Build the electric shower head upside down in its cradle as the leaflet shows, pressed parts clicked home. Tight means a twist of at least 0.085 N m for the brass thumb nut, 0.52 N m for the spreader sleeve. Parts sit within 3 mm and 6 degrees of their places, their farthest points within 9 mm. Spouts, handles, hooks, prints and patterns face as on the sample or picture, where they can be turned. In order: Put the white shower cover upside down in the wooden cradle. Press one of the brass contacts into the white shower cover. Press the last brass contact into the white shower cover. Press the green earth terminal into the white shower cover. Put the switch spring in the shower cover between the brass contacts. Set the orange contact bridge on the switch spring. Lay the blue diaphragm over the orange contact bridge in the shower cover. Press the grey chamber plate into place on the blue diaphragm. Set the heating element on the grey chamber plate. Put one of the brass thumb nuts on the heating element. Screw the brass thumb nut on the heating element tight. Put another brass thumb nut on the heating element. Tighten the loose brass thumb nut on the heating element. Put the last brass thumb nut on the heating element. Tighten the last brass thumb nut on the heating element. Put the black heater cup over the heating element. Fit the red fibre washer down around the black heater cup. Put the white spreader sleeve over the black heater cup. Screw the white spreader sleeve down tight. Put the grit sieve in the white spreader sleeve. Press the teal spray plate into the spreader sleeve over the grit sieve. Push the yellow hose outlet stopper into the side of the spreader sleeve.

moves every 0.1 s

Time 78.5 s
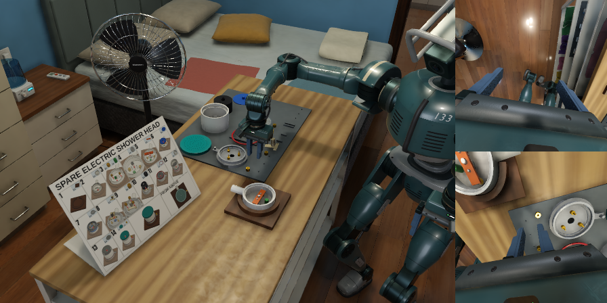C538 R528728544499600500412499548026e563676610 L629693410500600500423500564110e704640409

R497503557
R497503557
R497504557
R498504558500501500500
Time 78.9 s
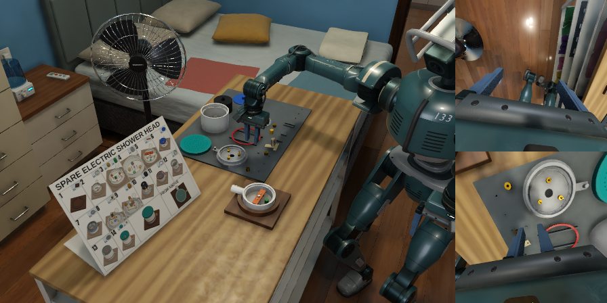C538 R527730565499600501413499549026e575674625 L629693410500600500423500564110e704640409

R498503557
R497503558
R497504557
R497504557501501500500e525497516
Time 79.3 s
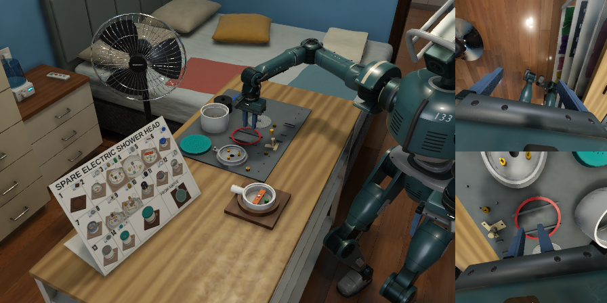C538 R526731589499600500413499549026e588672635 L629693410500600500423500564110e704640409

R498504557e523501514
R497503557e520499510
R497503558500501500500e516498508
R497503557
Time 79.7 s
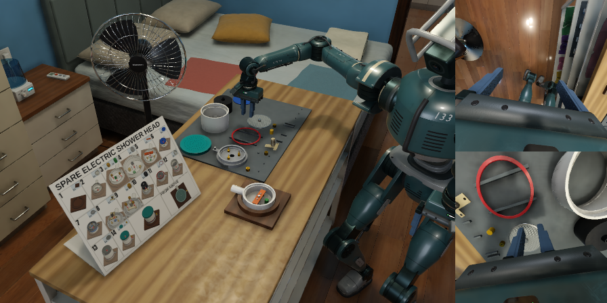C538 R525733614499600501414499550026e596672639 L629693410500600500423500564110e704639409

R497504557
R498504558
R497504558501501501500
R497504556
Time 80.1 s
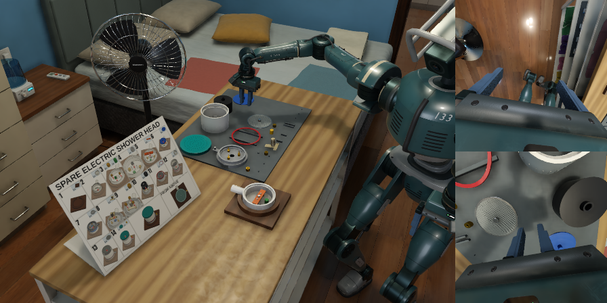C538 R523735641499600500414499551026e598671641 L629693410500600500423500564110e704640409

R498505554e492506498
R497506550
R497507542500501500500
R498508533
